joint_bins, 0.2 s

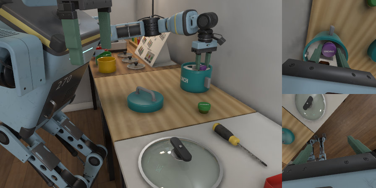R joints 23 134 35 103 137 -97 34, 402 -331 348, 0 0 -100, 0 -100 0, 110. L joints 127 39 -85 70 90 -99 -20, 628 311 128, 0 1 -100, -78 -63 0, 42. Torso joints 332. Base. Camera 593 -690 438, -24 87 -43, 97 26 -2

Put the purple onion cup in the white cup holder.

129 129 129 126 129 126 127 255 131 129 120 129 132 133 128 85 124 128 128 128
